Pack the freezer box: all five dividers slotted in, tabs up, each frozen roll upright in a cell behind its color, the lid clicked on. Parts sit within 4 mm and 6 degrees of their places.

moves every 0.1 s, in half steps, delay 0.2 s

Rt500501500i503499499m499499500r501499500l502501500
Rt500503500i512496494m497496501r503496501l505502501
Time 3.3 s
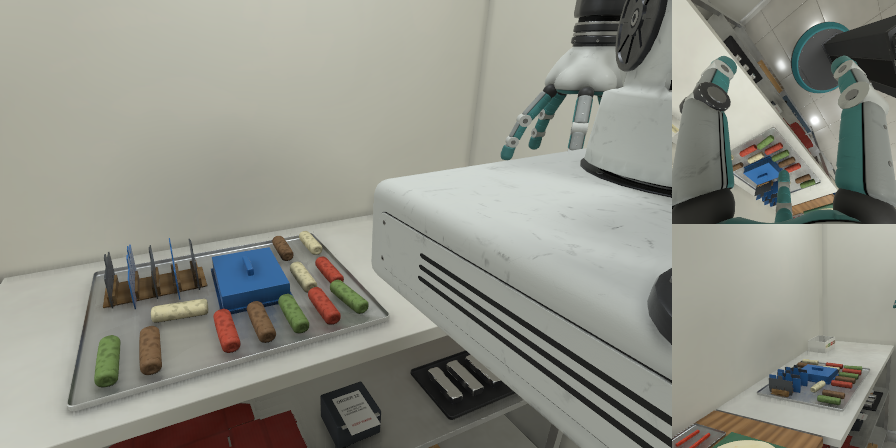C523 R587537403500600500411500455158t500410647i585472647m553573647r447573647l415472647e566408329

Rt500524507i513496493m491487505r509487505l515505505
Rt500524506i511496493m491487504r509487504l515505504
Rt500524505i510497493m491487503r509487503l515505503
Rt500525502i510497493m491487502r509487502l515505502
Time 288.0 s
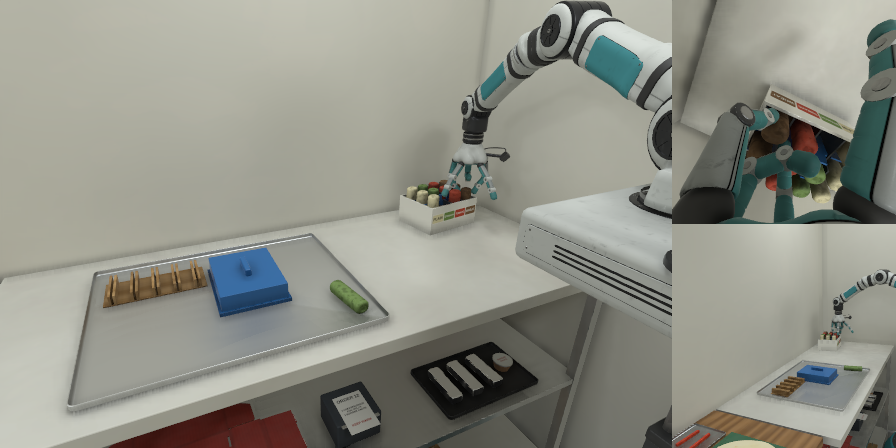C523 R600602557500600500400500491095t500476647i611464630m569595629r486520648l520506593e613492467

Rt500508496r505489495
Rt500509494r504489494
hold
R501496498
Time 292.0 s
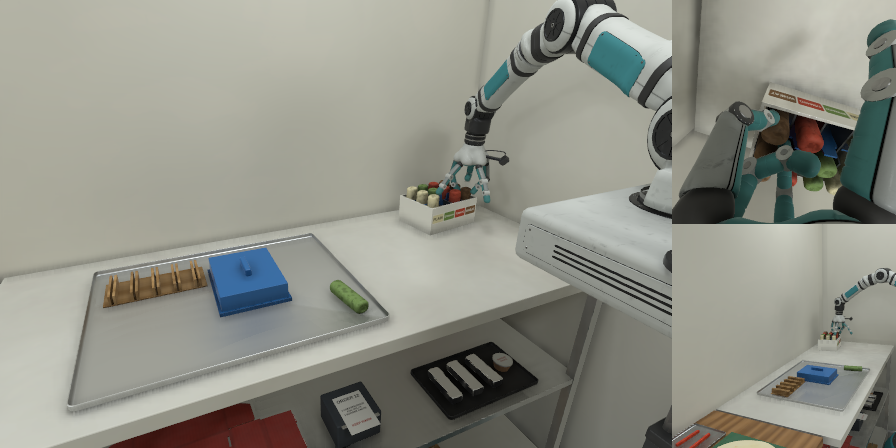C523 R600602558497600505400496508093t500477645i611464630m569595629r486520647l520506593e614490466

Rt500494500r497505500
Rt500498503r498502501
Rt500500503
Rr499500500
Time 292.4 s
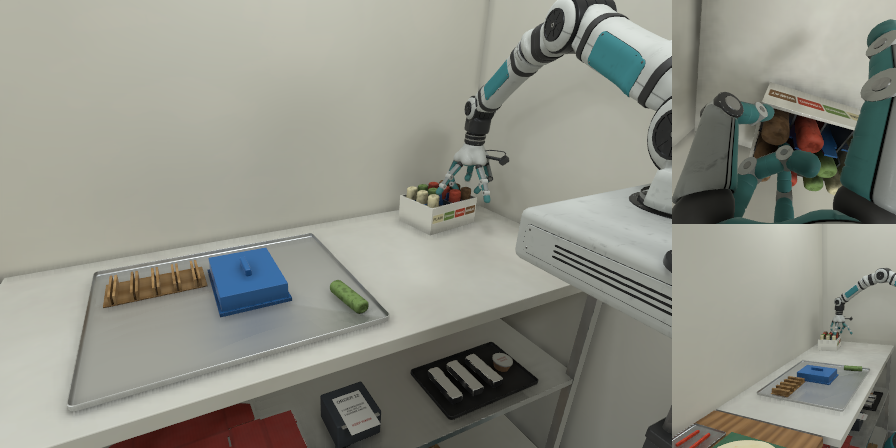C523 R600602558497600505400497508104t500467643i611464630m569595629r483525646l520506593e614489466

hold
hold
R503490499
R501480498
R500466496
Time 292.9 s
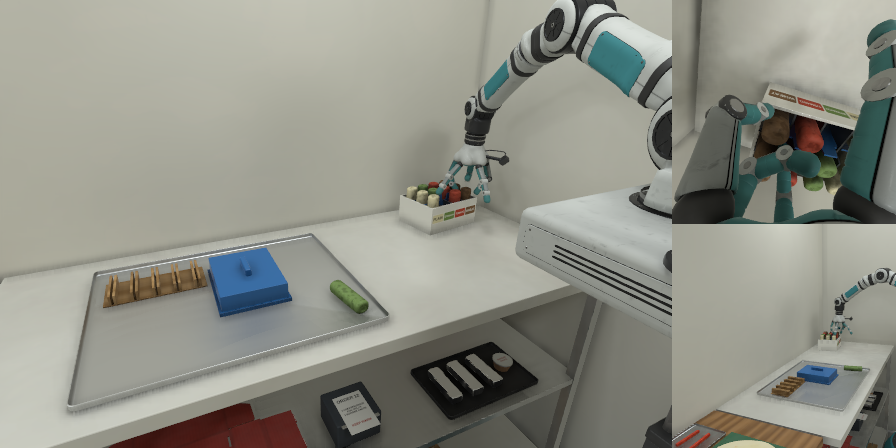C523 R600602558497600505400497508105t500467646i611464630m569595629r481526647l520506593e614489466

R496458492500498500500
R484460479497494501500
R466470460496490500500
R444484437494484500500
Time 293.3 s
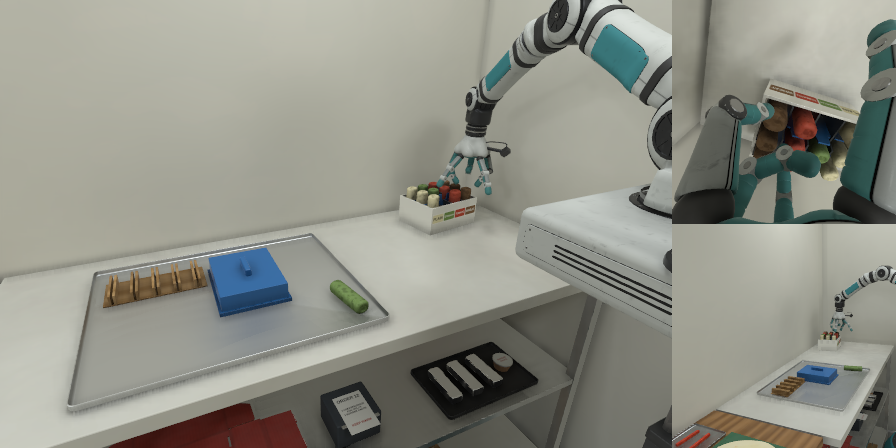C523 R599594557497600505400496507105t500467646i611464630m569595629r481526647l520506593e614486464

R427496420491478501500
R418502410489476502500
R417504406489474500500
R417506406489474500500
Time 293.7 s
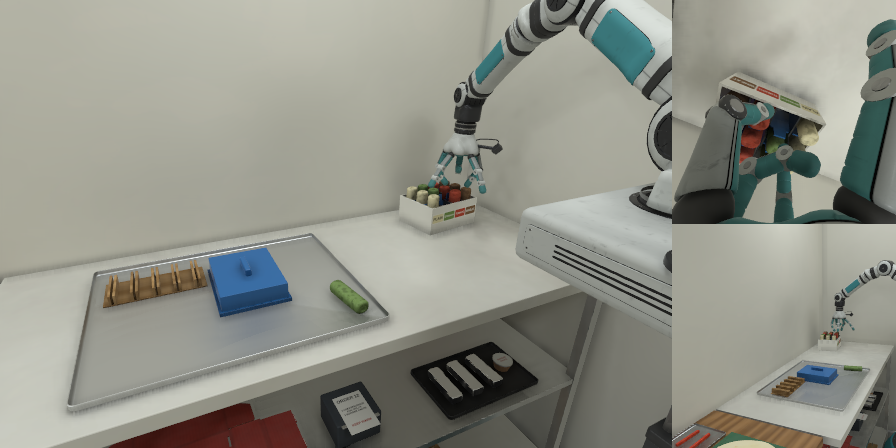C523 R586592542496600499400496493105t500467646i611464630m569595629r481526647l520506593e609477459

R417506408489474500500
R417506408489476500500
R417506408489476500500
R417506408489474500500
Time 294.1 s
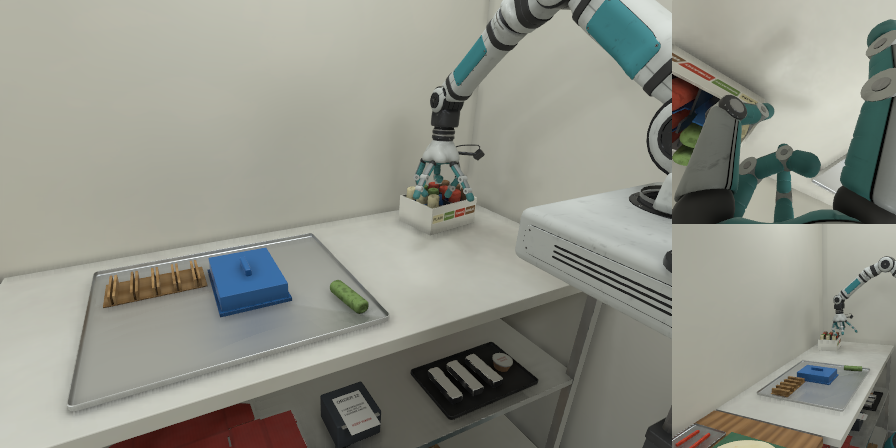C523 R567594521497599490404495474105t500467646i611464630m569595629r481526647l520506593e600471452

R417504408490474498500
R417504408490474498500
R417506408490476498500
R419506408490476498500
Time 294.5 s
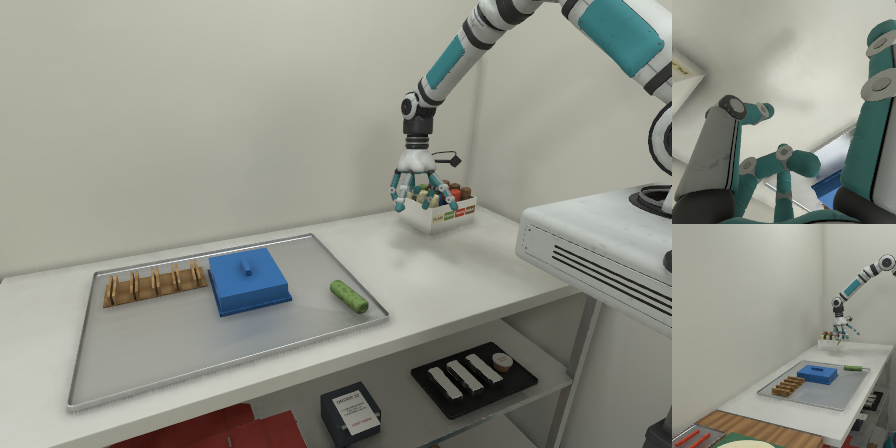C523 R547595501501599483410494456105t500467646i611464630m569595629r481526647l520506593e590469445

R419506408489474496500
R417506408489474496500
R417506408491476497500
R416506410491476497500
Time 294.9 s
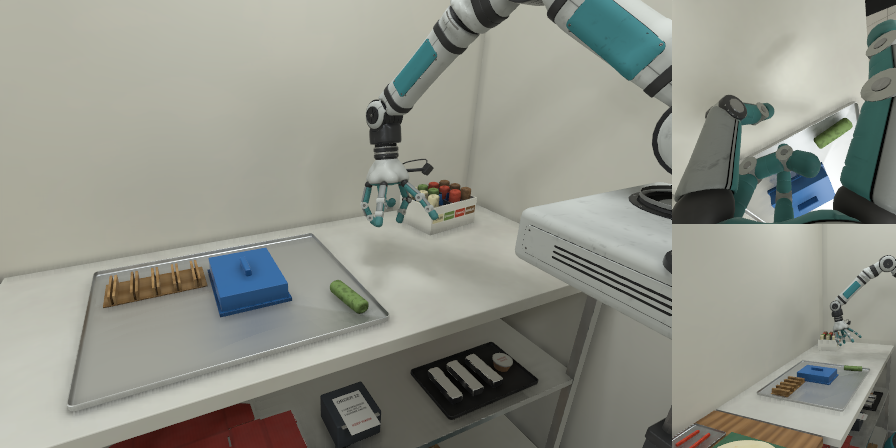C523 R528597480508597476421492440105t500467646i611464630m569595629r481526647l520506593e578471438

R418508410491476497500
R429520421492480497500
R441532434494486498500
R457546450498492499500
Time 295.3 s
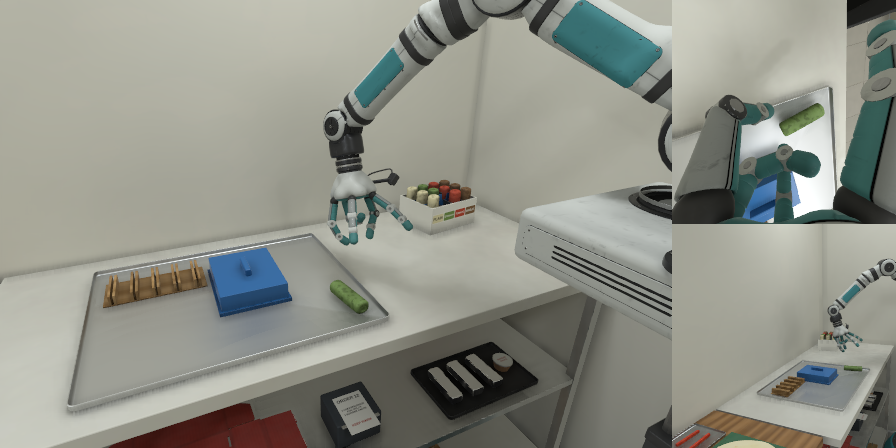C523 R509599460516595472433490427105t500467646i611464630m569595629r481526647l520506593e566476431

R469554463500496500500
R483546477
R490530486
R498512495
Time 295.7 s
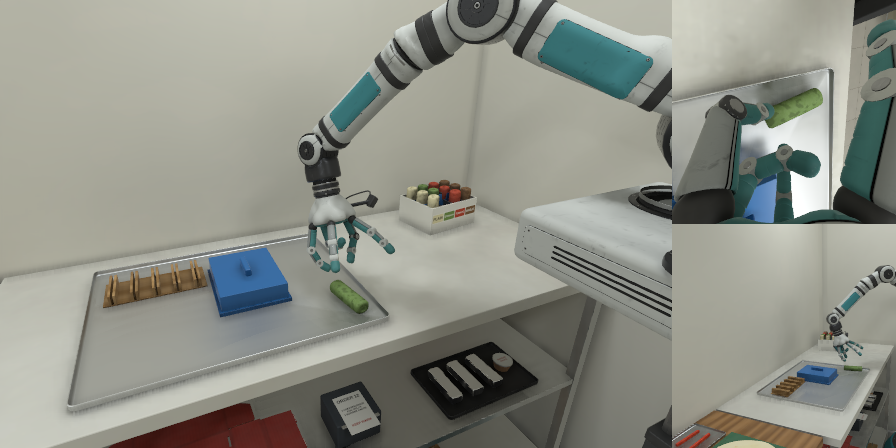C523 R501609451520594472437490423105t500467646i611464630m569595629r481526647l520506593e557486427

R501502498
hold
hold
hold
hold
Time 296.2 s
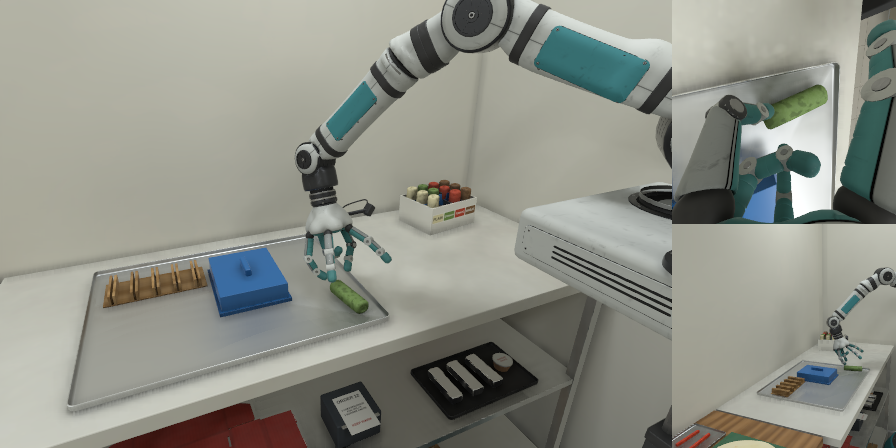C523 R499613449519594472437490423105t500467646i611464630m569595629r481526647l520506593e555489427

R504498500
R506498500
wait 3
R503502499
R503510499
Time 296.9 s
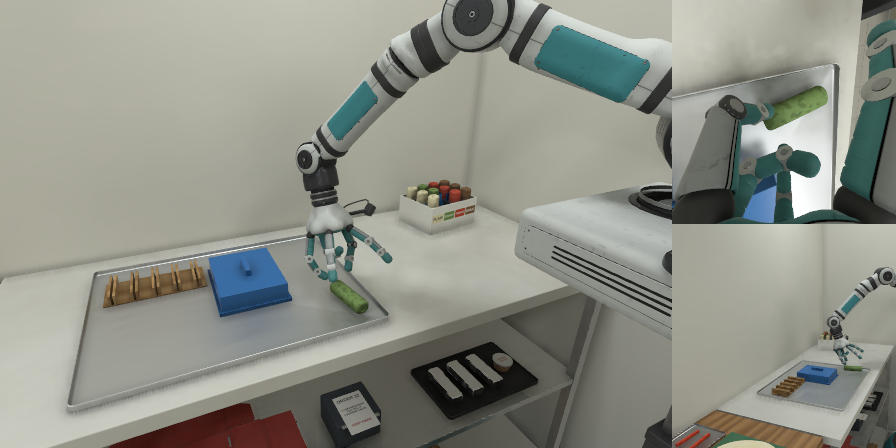C523 R499613449519594472437490423105t500467646i611464630m569595629r481526647l520506593e555489427

R502520501
R504526501499500502500
R504530500
R504530500
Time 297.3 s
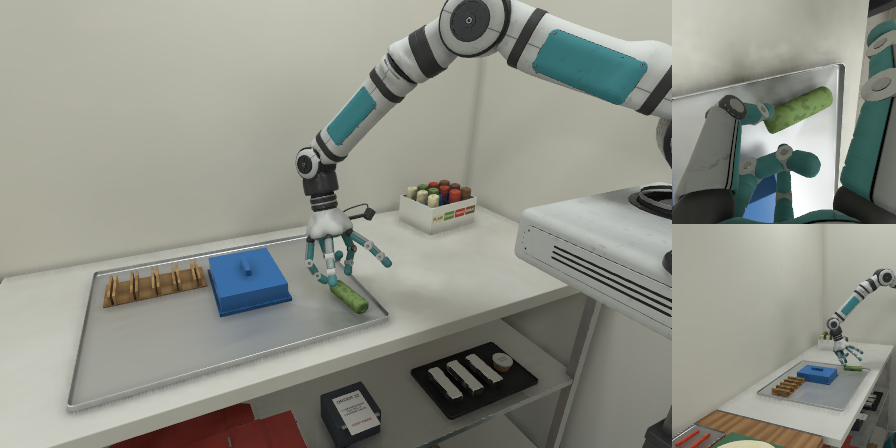C523 R499617450519594472437490423105t500467646i611464630m569595629r481526647l520506593e554491428

R503522499
R503512499
R503504499
hold
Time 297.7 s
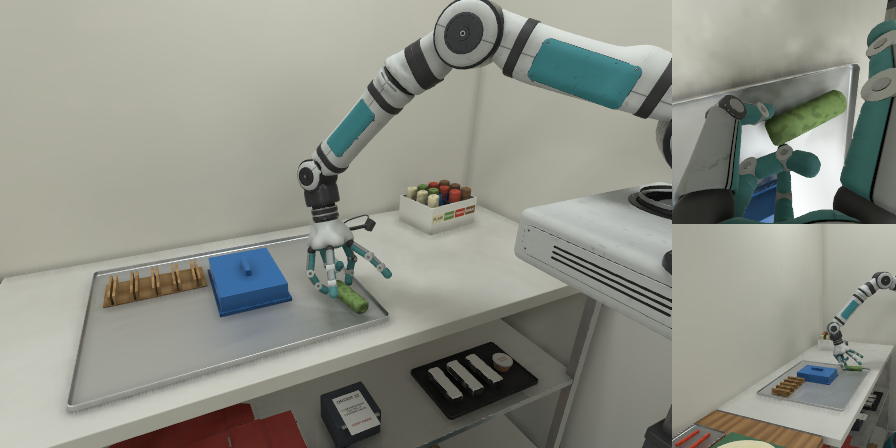C523 R500622450519594471437489423105t500467646i611464630m569595629r481526647l520506593e553495429

hold
hold
Rt500508501r505494500
hold
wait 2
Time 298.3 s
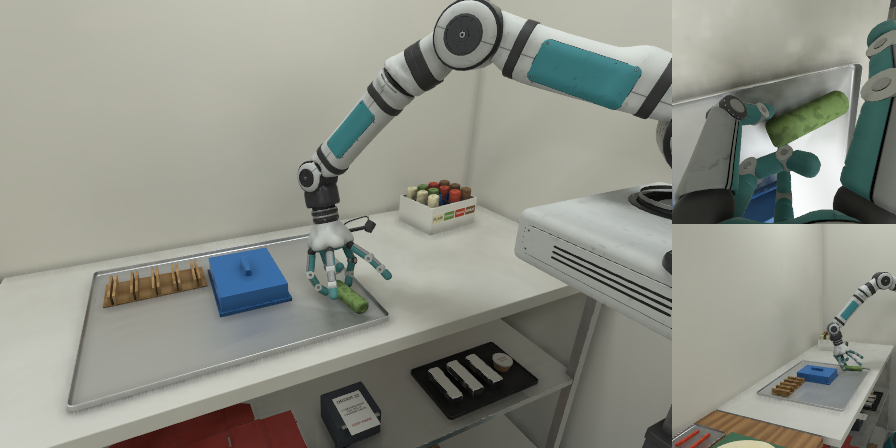C523 R500623450519594472437489423103t500469647i611464630m569595629r482525647l520506593e553495429

Rt500502499r501497500
Rt500503498r502496499
Rr502495499
Rt500504498r502494498
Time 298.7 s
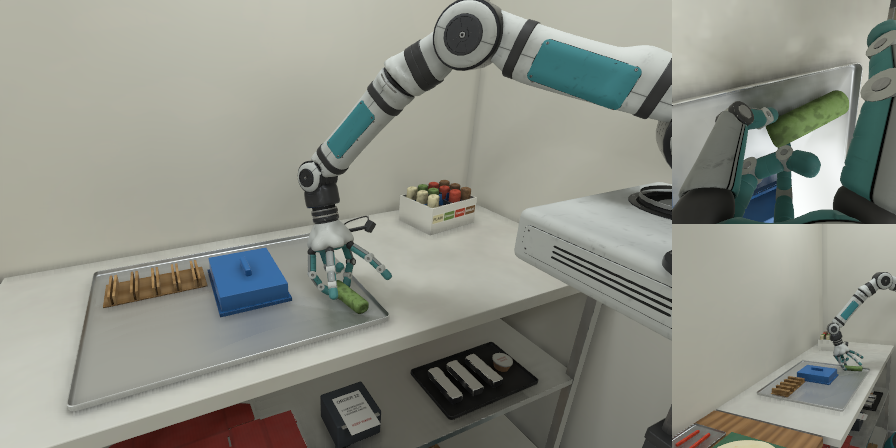C523 R500623450519594472437489423096t500475647i611464630m569595629r485521647l520506593e553495429

Rr503493497
Rr502494496
hold
hold
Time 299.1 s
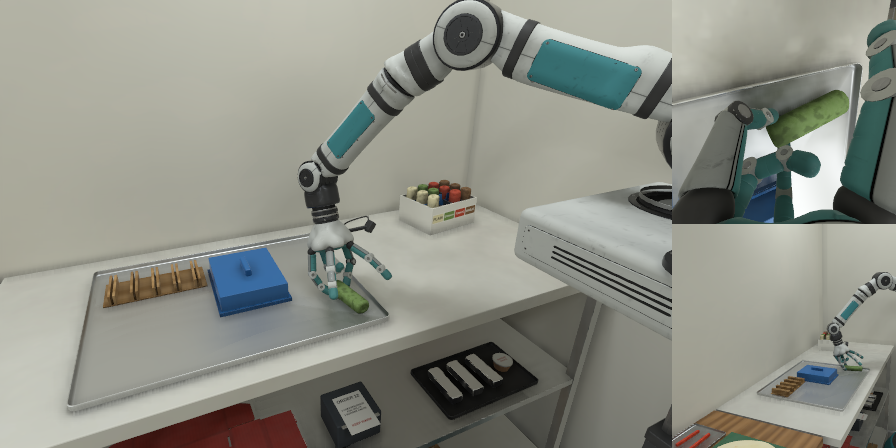C523 R500623450519594472437489423095t500475646i611464630m569595629r485520647l520506593e553495429

R503486497
R507472494
R509454488
R513440483
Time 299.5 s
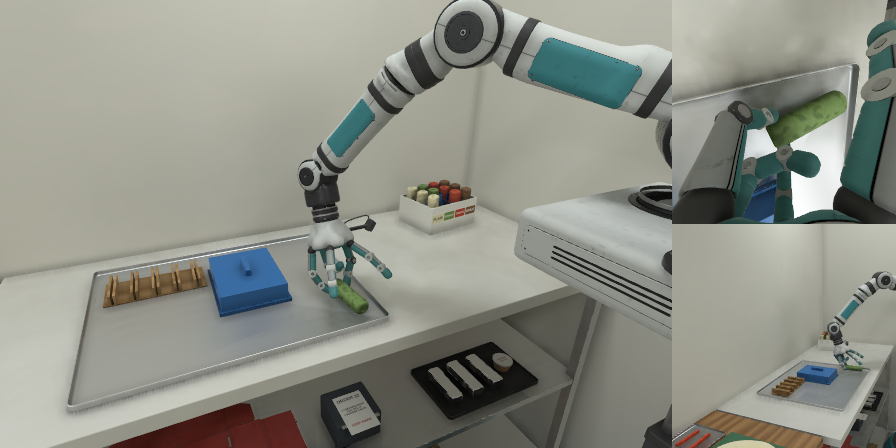C523 R500622449519594472437489423095t500475646i611464630m569595629r485520646l520506593e553494429

R517434476
R524436468
R529440462
R530440458
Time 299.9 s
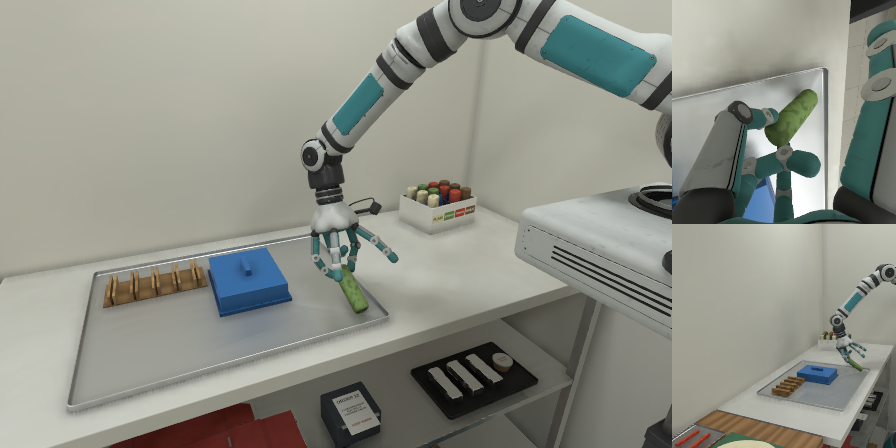C523 R503609445518594472437489423095t500475646i611464630m569595629r485520646l520506593e557484425

R531434467
R533426485500500500500
R534414511502500501500
R538408535504500501500
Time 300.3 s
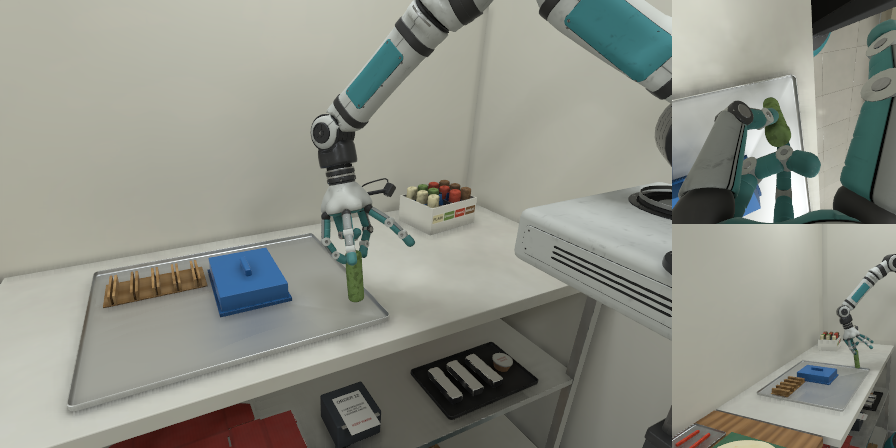C523 R508597438518594472437489423095t500475646i611464630m569595629r485520646l520506593e564470419

R546422560506500502500
R555446578507500505500
R564470594509500505500
R569484602509502505500
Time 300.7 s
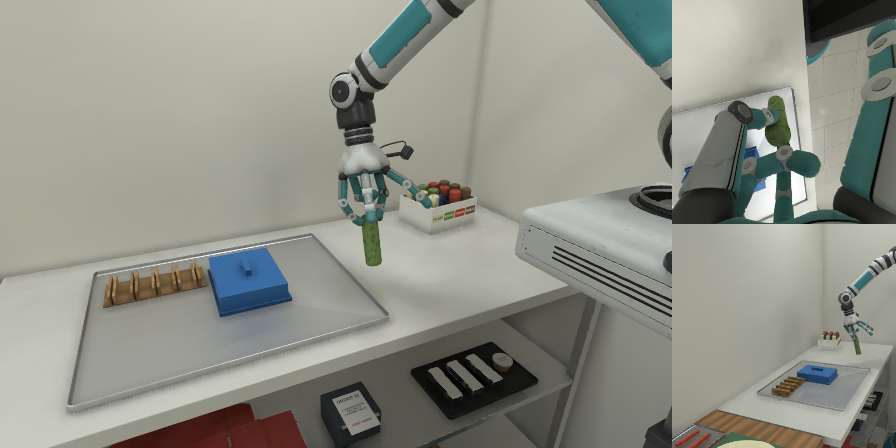C523 R516579445516595475437491423095t500475646i611464630m569595629r485520646l520506593e575459417

R572490605509502505500
R574492606511500504500
R572492605511500504500
R573490603511500506500
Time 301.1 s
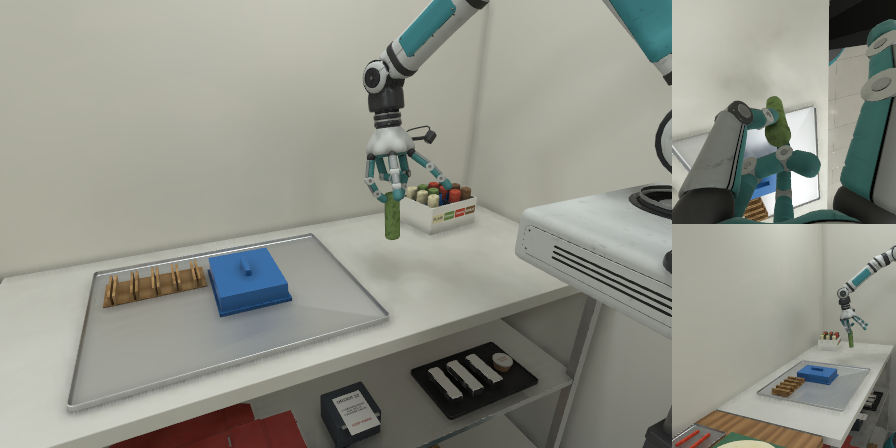C523 R531575467512597480436492423095t500475646i611464630m569595629r485520646l520506593e585456423

R572490605511500506500
R572490605511500506500
R572492605511500506500
R572492605511502506500
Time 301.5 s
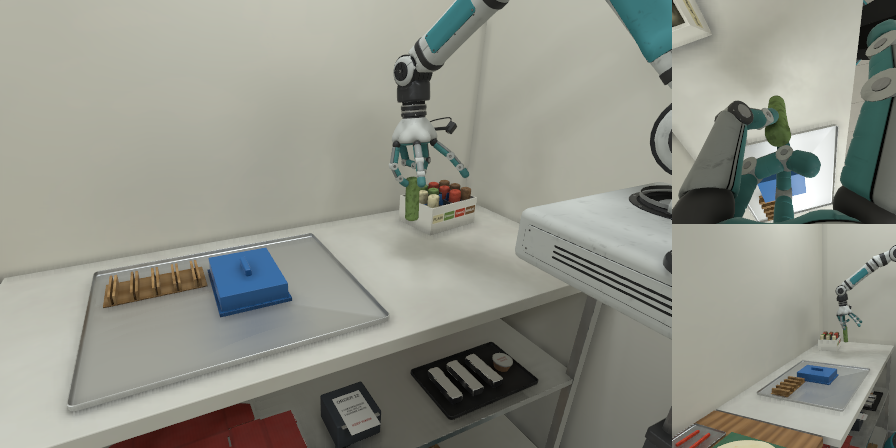C523 R546574491507599488437495423095t500475646i611464630m569595629r485520646l520506593e592456430

R572490605511502504500
R572492605511500504500
R570492605511500506500
R570492600511502506500
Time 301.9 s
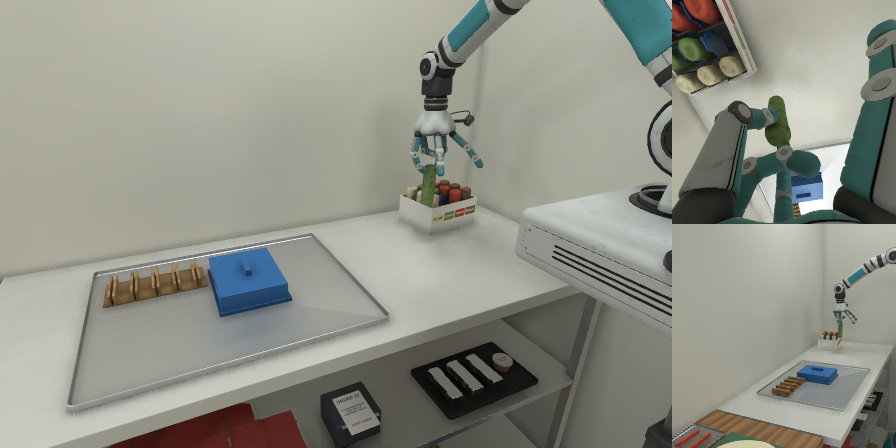C523 R564572518503600496436498423095t500475646i611464630m569595629r485520646l520506593e599459439

R564494592509502505500
R553498577508500503500
R536500552
R521500529
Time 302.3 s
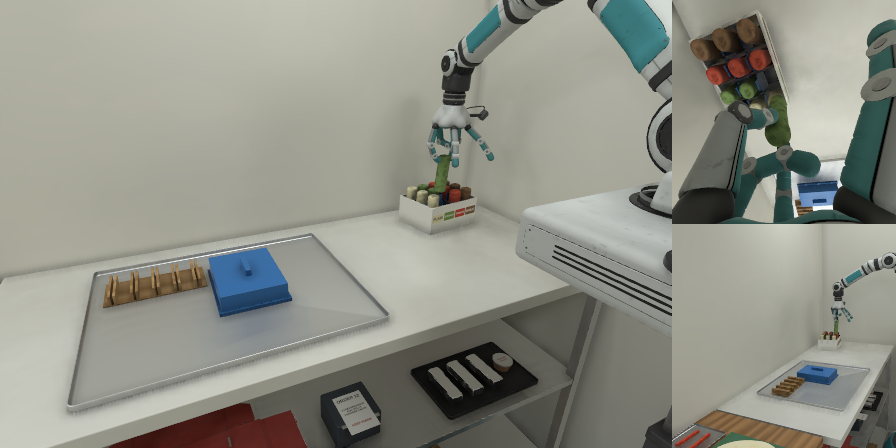C523 R578571540498600502436500423095t500475646i611464630m569595629r485520646l520506593e605466448

R509498512502500501500
hold
hold
hold
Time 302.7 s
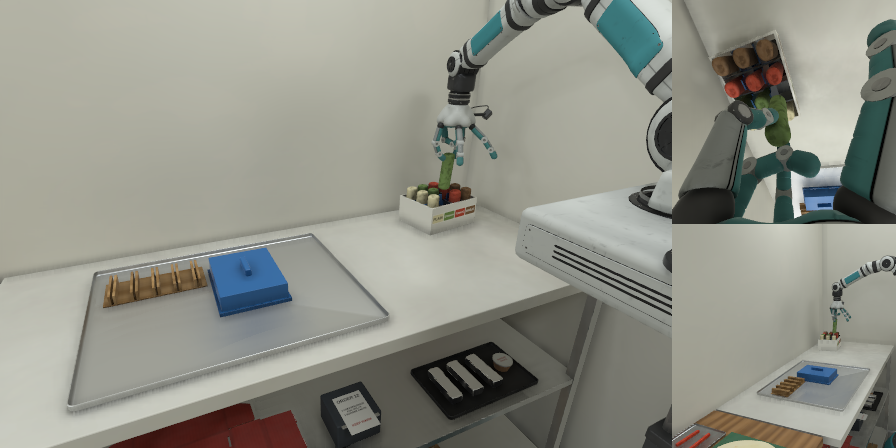C523 R582572546498600503436501423095t500475646i611464630m569595629r485520646l520506593e607470453

R503498499
R503502499498500499500
R502506501491500495500
R501516503488500491500
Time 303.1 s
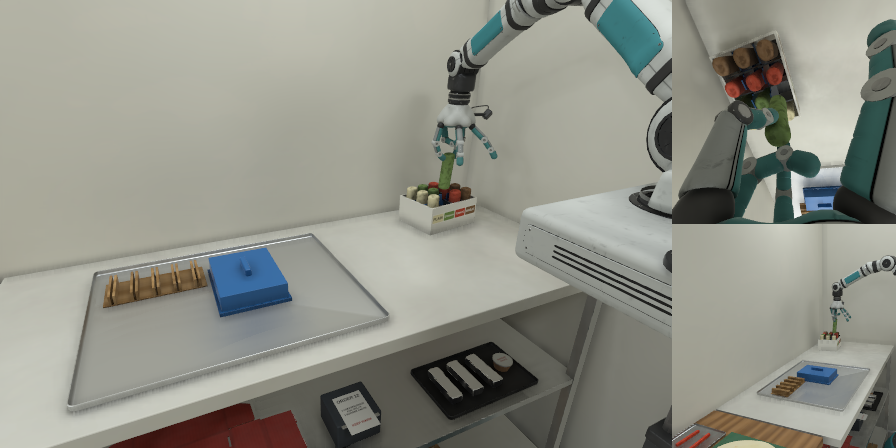C523 R582572546498600503436501423095t500475646i611464630m569595629r485520646l520506593e607470453

R499530502486500491500
R500542500489500494500
R500552500
R503558499
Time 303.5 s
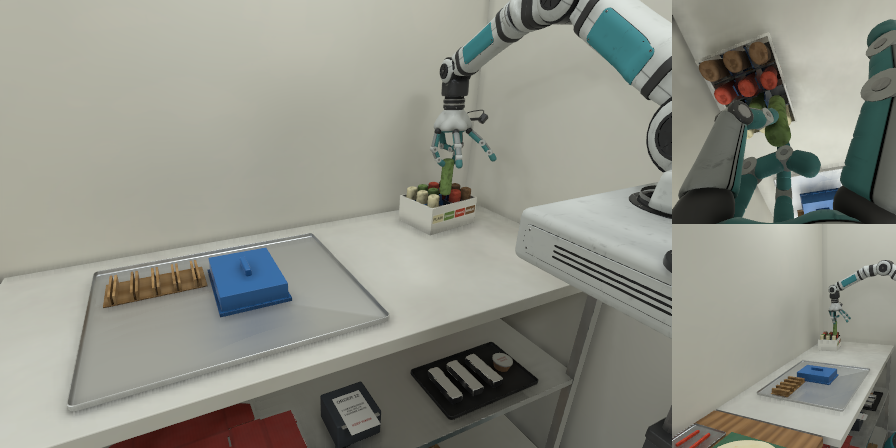C523 R582577547504600494436498423095t500475646i611464630m569595629r485520646l520506593e605477457

R503558497500500500500
R501554496
R501546498
R501532498
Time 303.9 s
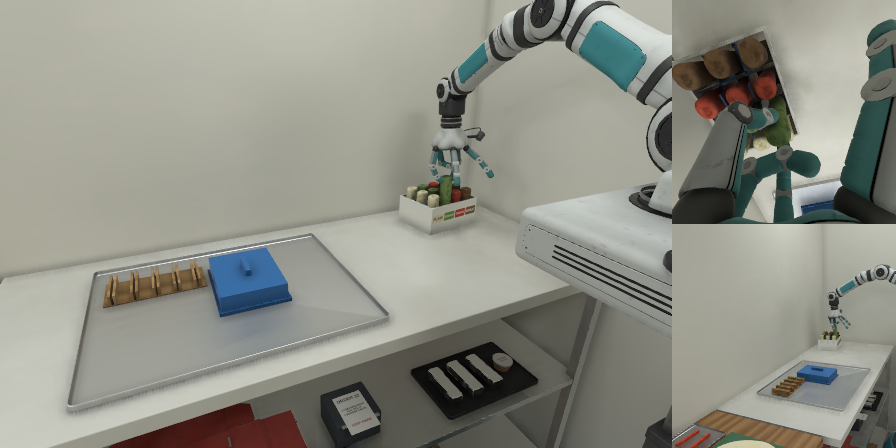C523 R582590547505600492436497423095t500475646i611464630m569595629r485520646l520506593e604484461

R503516499
R503504499
hold
hold
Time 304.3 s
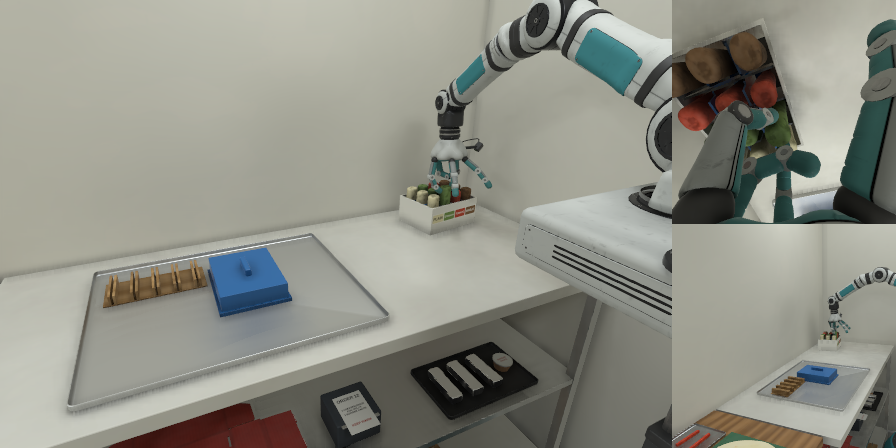C523 R582597547505600493436497423095t500475646i611464630m569595629r485520646l520506593e603488463

R501498498
hold
hold
hold
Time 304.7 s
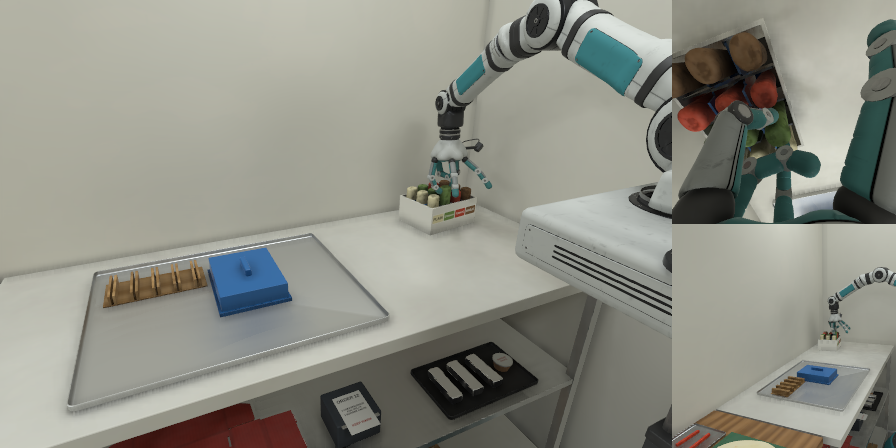C523 R582597547505600493436497423095t500475646i611464630m569595629r485520646l520506593e603488463

R501498498
hold
hold
hold
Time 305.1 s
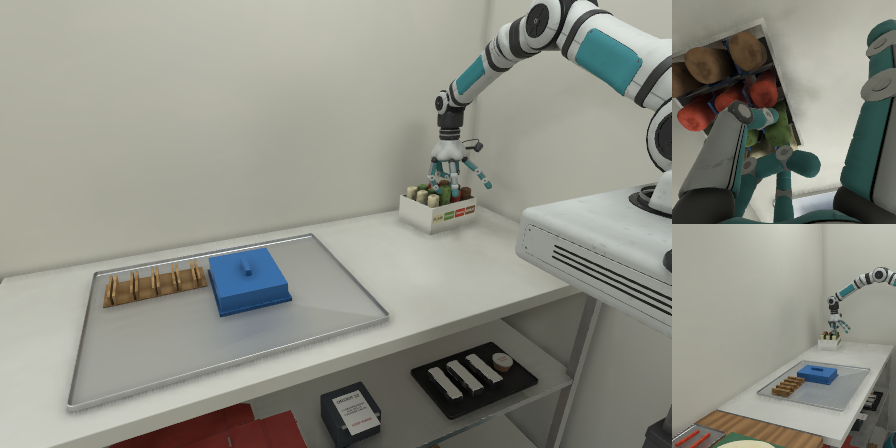C523 R582597547505600493436497423095t500475646i611464630m569595629r485520646l520506593e603488463

Rt500493500r496506500
Rt500489500r496505499
Rt500488499r496505499
Rt500497500r498502500
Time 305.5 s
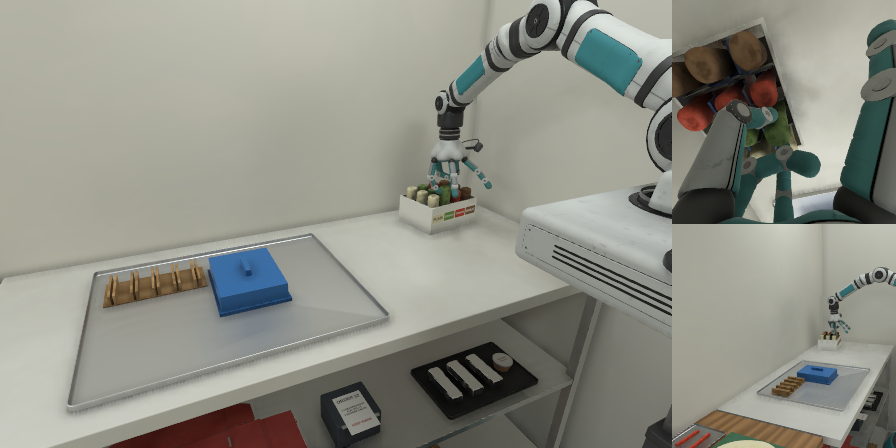C523 R582597547505600493436497423099t500472646i611464630m569595629r484522646l520506593e603488463

Rt500503500r500501501
Rt500505501
Rr501499501
hold
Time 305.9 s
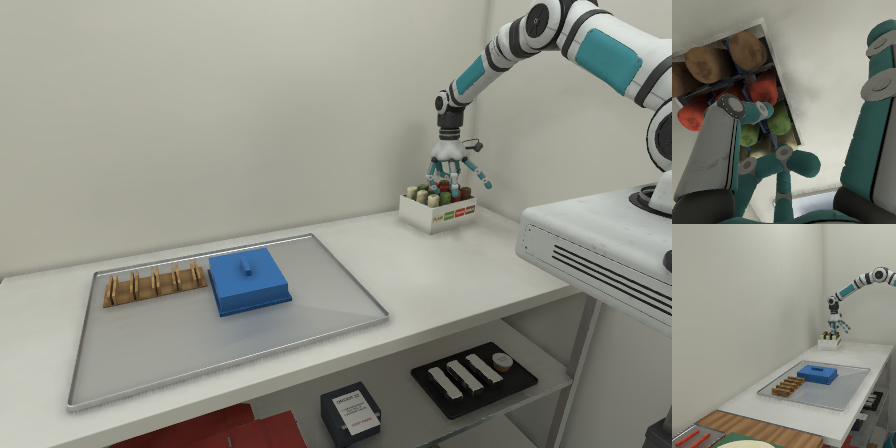C523 R582597547505600493436497423106t500466646i611464630m569595629r481525646l520506593e603488463

Rt500501500
hold
hold
hold
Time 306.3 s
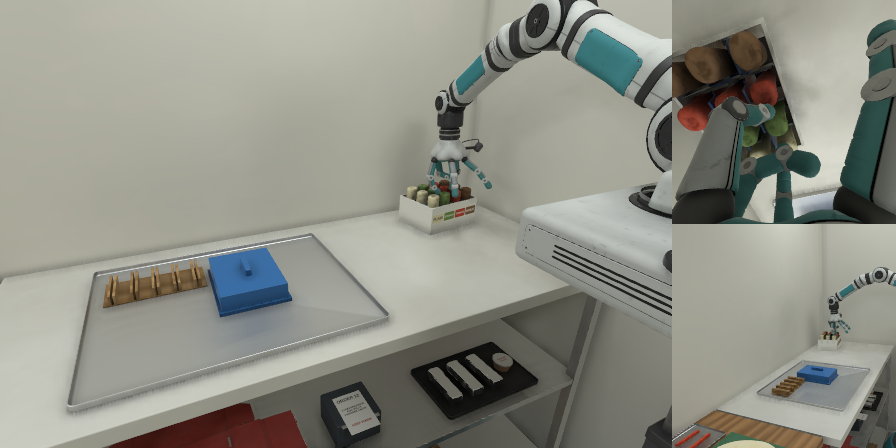C523 R582597547505600493436497423103t500469647i611464630m569595629r482525647l520506593e603488463

hold
hold
hold
hold
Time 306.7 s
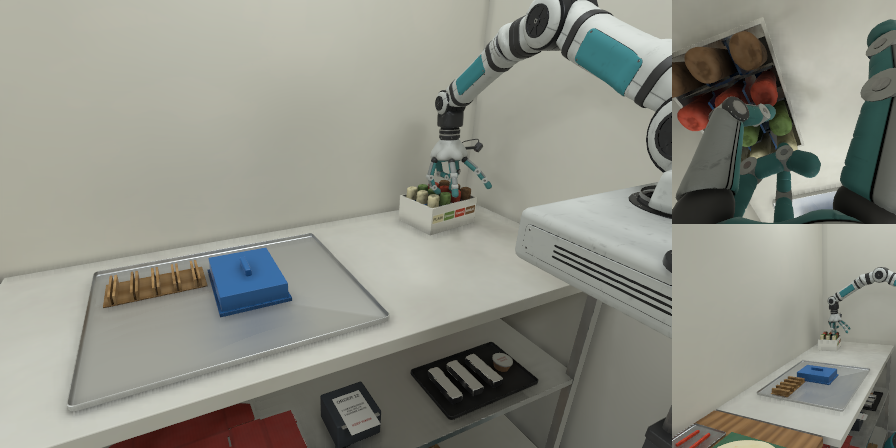C523 R582597547505600493436497423103t500470647i611464630m569595629r482524647l520506593e603488463

hold
hold
hold
hold
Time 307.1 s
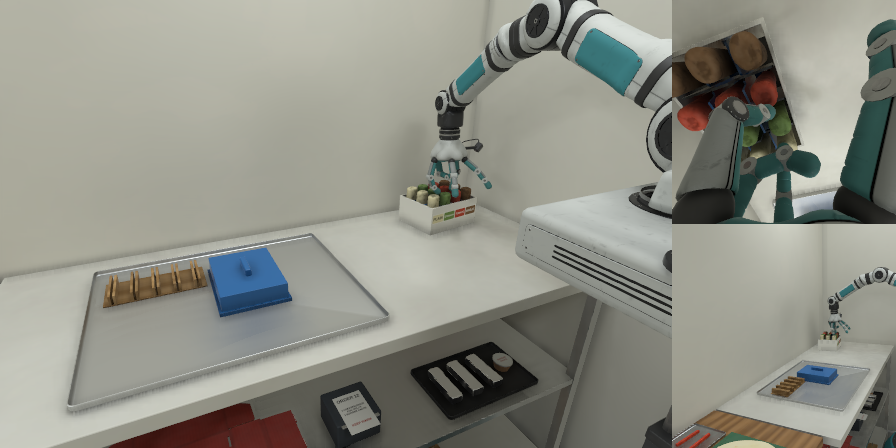C523 R582597547505600493436497423103t500470647i611464630m569595629r482524647l520506593e603488463

hold
hold
hold
hold
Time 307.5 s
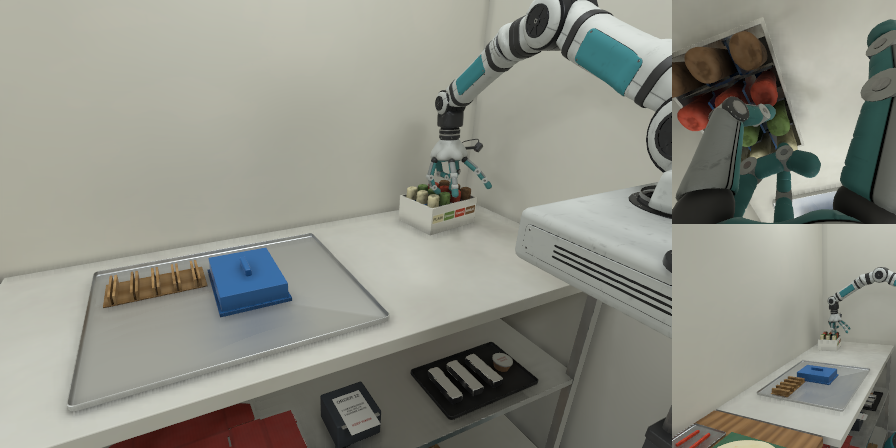C523 R582597547505600493436497423103t500470647i611464630m569595629r482524647l520506593e603488463

hold
hold
hold
hold
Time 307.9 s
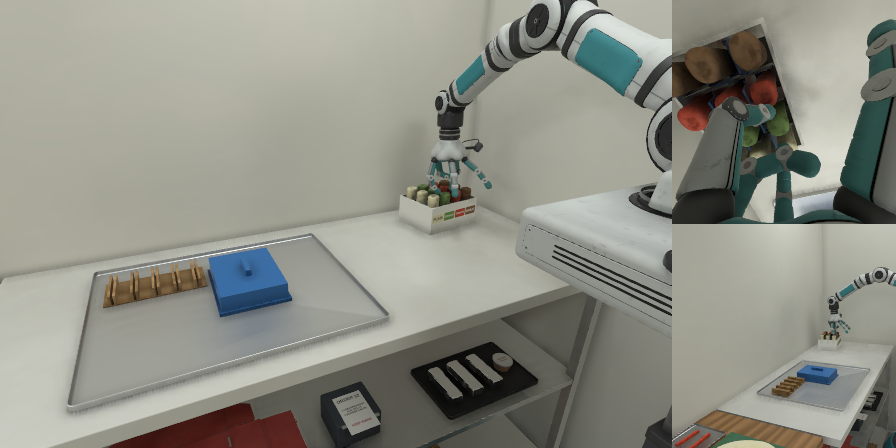C523 R582597547505600493436497423103t500470647i611464630m569595629r482524647l520506593e603488463

hold
R501488496
R501476496
R501460498
R503454499
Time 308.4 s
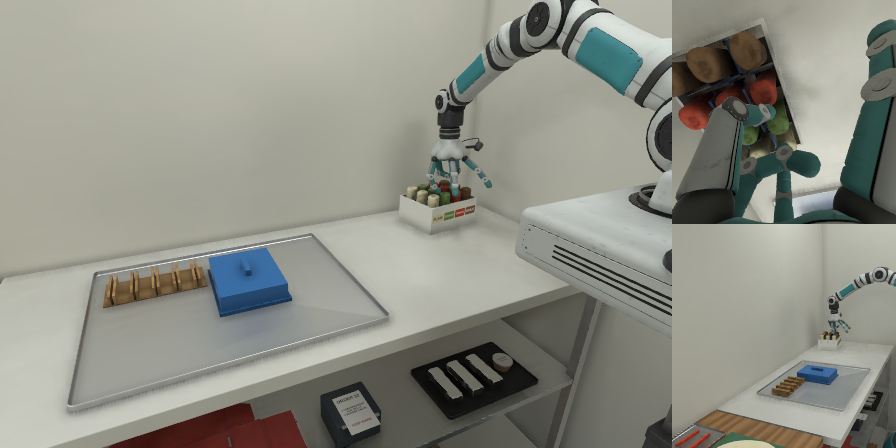C523 R582596547505600493436497423103t500470647i611464630m569595629r482524647l520506593e603487463

R503460499
R501470498
R501484498
hold
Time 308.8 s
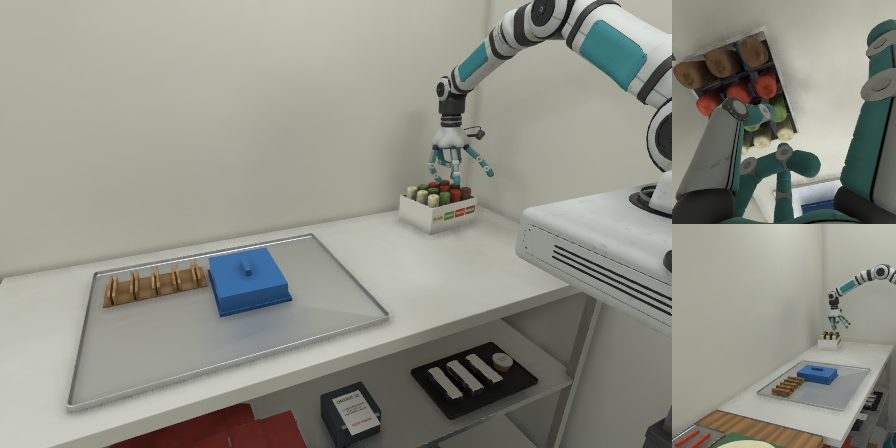C523 R582587547505600493436497423103t500470647i611464630m569595629r482524647l520506593e604483461

R503498499
hold
Rr500501500l500500501
Rt500491503m498497503r495507503l495498516
Rt500476505i501500500m493490509r484523505l454485555
Rt500458503i500500501m488483514r475534503l397466551
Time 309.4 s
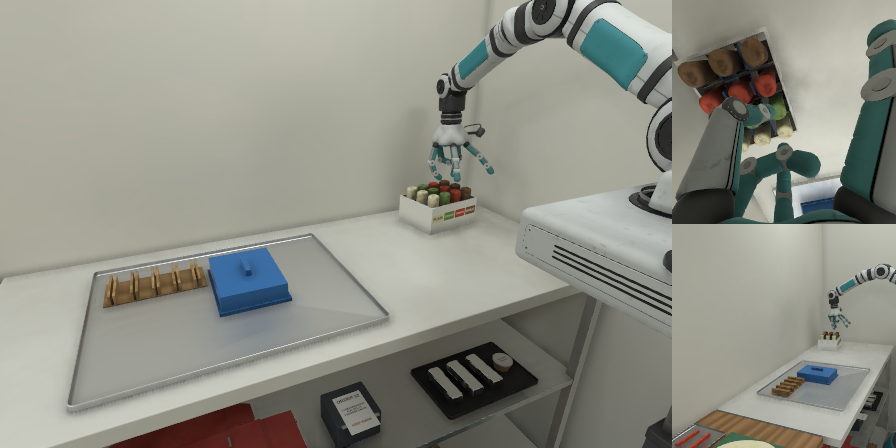C523 R582586547505600493436497423103t500470647i611464630m569595629r482524647l520506593e604483461

Rt500451497m487481514r471540497l380461518
Rt500466495i501500500m490486509l412472489
Rt500483496l459487481
Rt500494498l486495490
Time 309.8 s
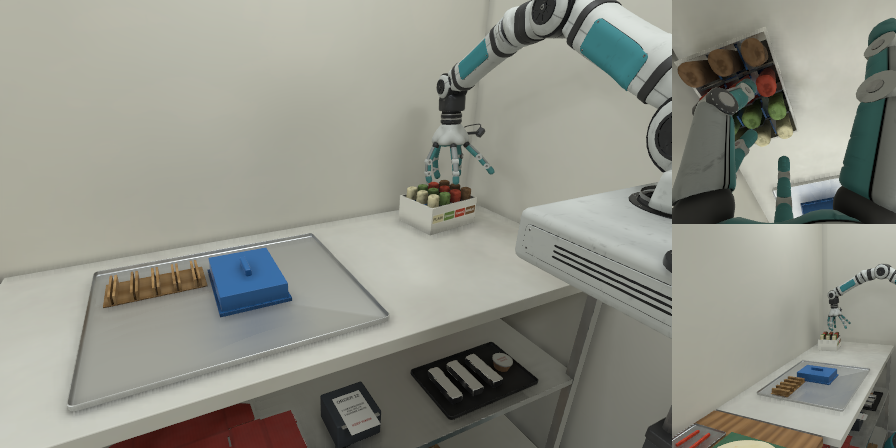C523 R582586547505600493436497423146t500428651i612464630m558580642r458557651l434479653e604483461

Rt500498499l491497492
R500498496t500504500m498498501r500500499l493497494
R486498486500502500500t500508500m496495501r503497500
R465498474501504503500t500511500m495493500r505494500
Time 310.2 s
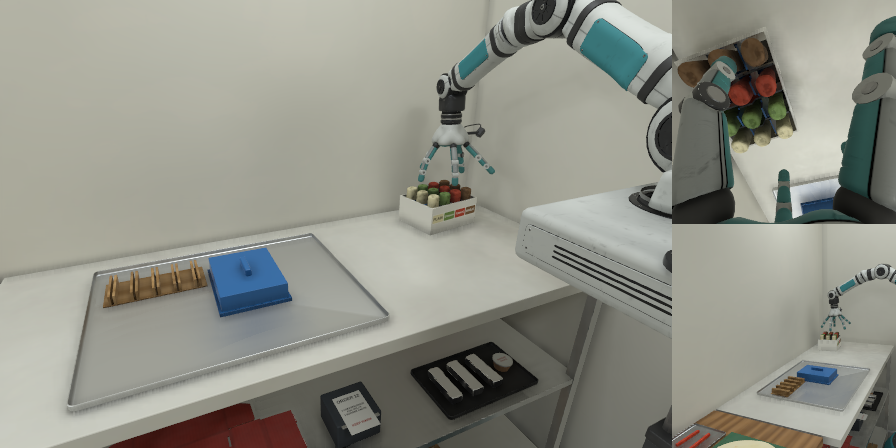C523 R582586547505600493436497423158t500410647i613463629m553573646r448572647l392465633e604483461

R437498458500506504500t500510500m494491500r506492500
R415498441500510504500t500508500m494492500r506491500
R400500431502510505500t500506500m494492500r506492500
R395500427502510507500t500504500m494491500r506492500
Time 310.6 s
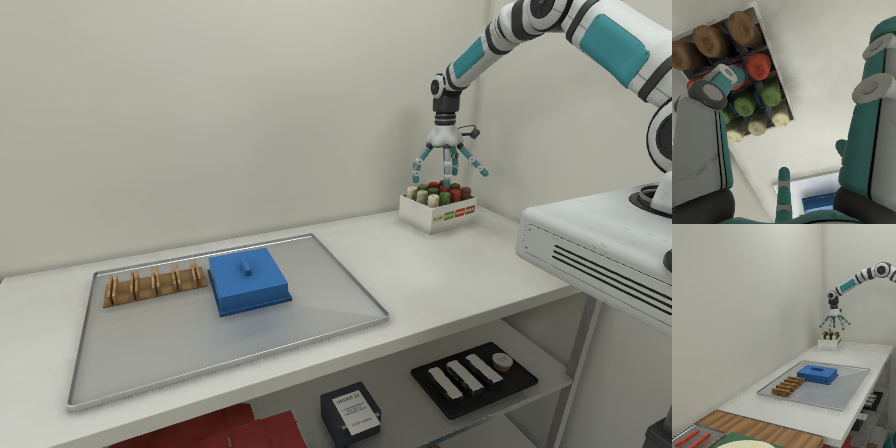C523 R576586543503600493434497425147t500420647i613463629m548566647r452567647l388463629e601480458

R395498427502512507500t500505500m494491500r506491500
R395498427502512507500t500506500m494491500r506491500
R395500427502510507500t500507500m493491500r506491500
R395500427502510507500t500507500m493491500r506491500
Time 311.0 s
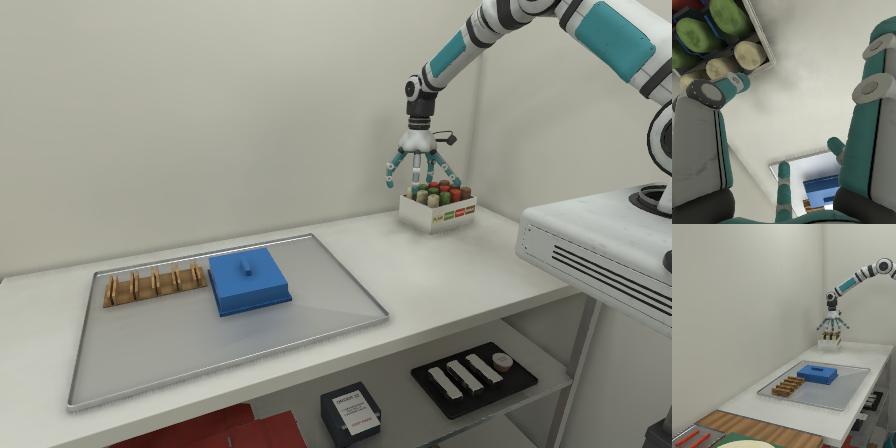C523 R550587526498600495428495431122t500429647i613463629m540555647r460555647l387463629e592474450

R397500428502512507500t500508500m493491500r507491500
R397498428502512507500t500508500m493491500r507491500
R395498427504510508500t500508500m493491500r507491500
R395500427504510506500t500508500m493491500r507491500
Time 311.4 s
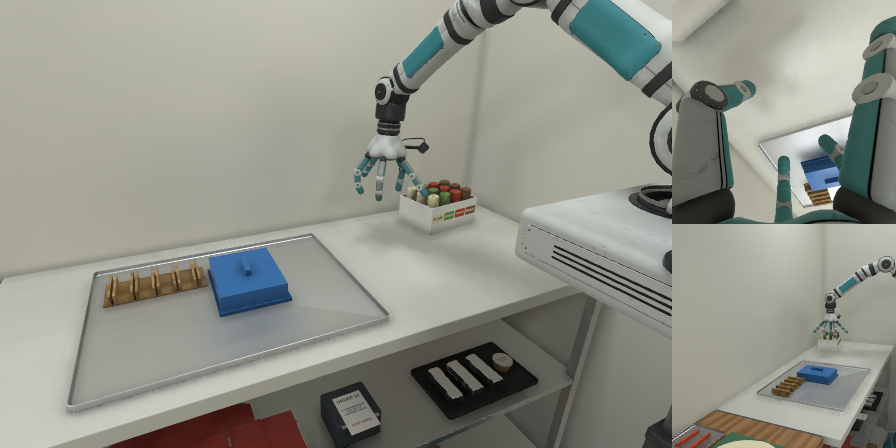C523 R529587512494600496423493437101t500437647i613463629m533545647r466546647l388463629e582471442

R397500428502512505500t500509499m493490499r507490499
R397500428502512507500t500510499m493490499r507490499
R394498429504510508500t500510500m493490500r507490500
R395498427504510508500t500511500m497496500r503496500
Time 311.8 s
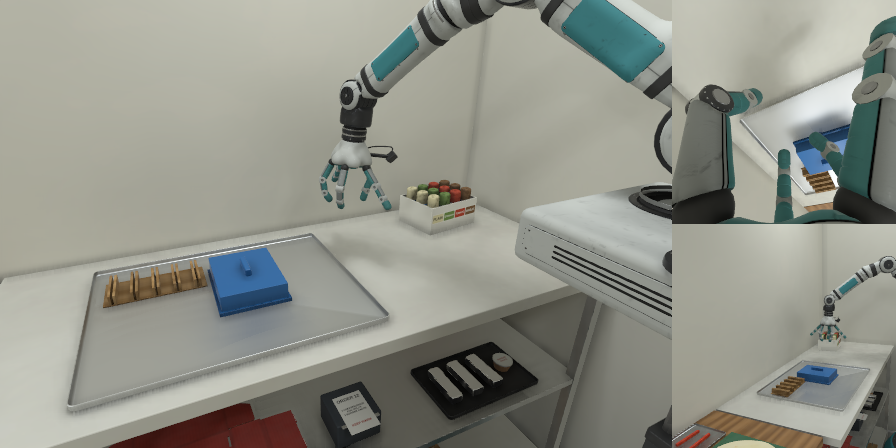C523 R502587494490599500417492444073t500449647i613463629m524533647r476534647l388463629e572473434

R397500426504512508500t500511500m498496500r503496500
R397498428504512506500t500511500m499498500
R396500430502510505500t500502499m498497499r502497499
R400504431502510505500t500508496i498501502m494492496r506491496l503501503
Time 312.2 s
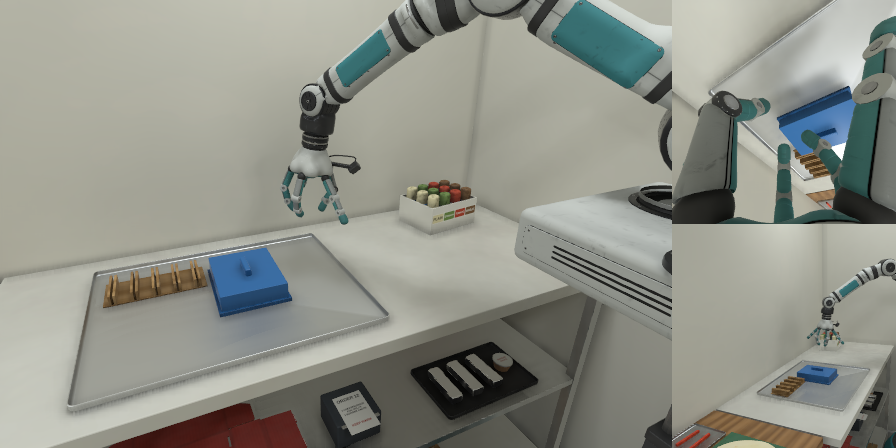C523 R477588479485599504413489452051t500462647i613463629m518525647r481526647l388463629e562477427

R413514440504508506500t500502500i499500500m499500500r500499500l500501500
R429528449502506505500m501502501l499500499
R451544465500504504500t500500502i501499499
R468552478t500503499i501500500m499498499r502498499l498499498
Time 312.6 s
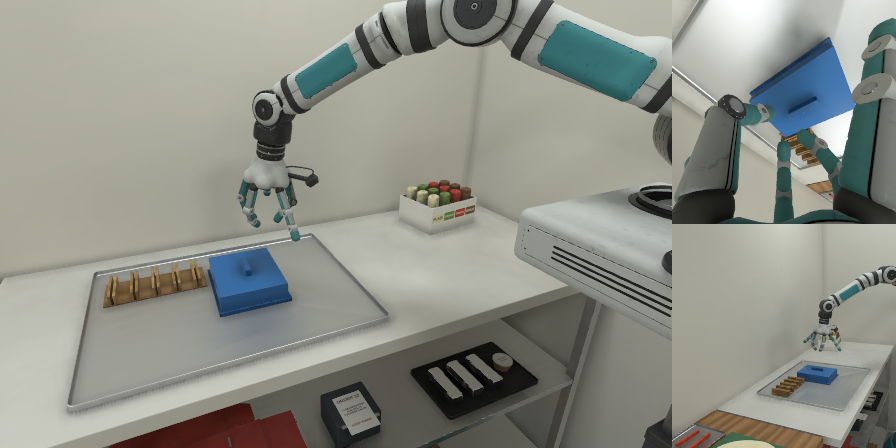C523 R457589466483598507410488458038t500470644i612464630m515520645r485520645l388463630e551488420

R482542485t500510496i496501503m495492496r506492496l501500501
R493528491t500500501i499500500m501500500r500501500l498499498
R500512496i501500499m502503502
Ri502499498
